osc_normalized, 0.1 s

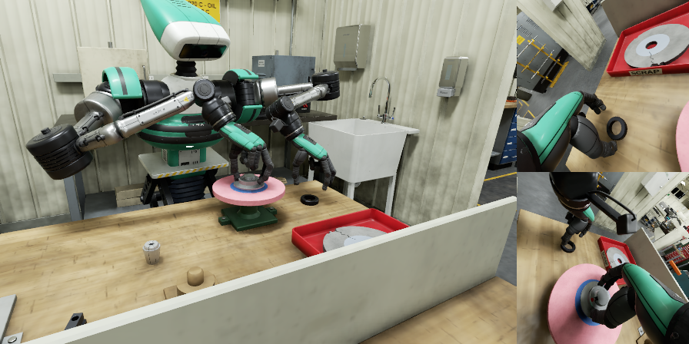R 450 -5 112, 4 -1 -100, 71 70 2, 43, tips 16 15 124, 23 73 126, 6 74 125, -10 43 56, -22 42 51. L 455 194 60, -1 0 -100, -78 -63 1, 64, tips 15 -8 124, 23 -87 126, 6 -86 125, -10 -40 66, -22 -39 60. Base. Camera 1045 -377 365, -79 52 -33, 55 84 2

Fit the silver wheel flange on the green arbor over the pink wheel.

[-0.002, 0.002, -0.010, 0.000, 0.000, 0.000, 0.41, 0.000, 0.000, 0.000, 0.000, 0.000, 0.000, 0.000, 0.000, 0.000, 0.000, 0.000, 0.000, 0.000, 0.000, 0.000, 0.000, 0.000, 0.000, 0.000, 0.000, 0.000, -0.33, 0.000, 0.000, 0.000, 0.000, 0.000, 0.000, 0.000, 0.000, 0.000, 0.000, 0.000, 0.000, 0.000, 0.000, 0.000, 0.000, 0.000, 0.000]
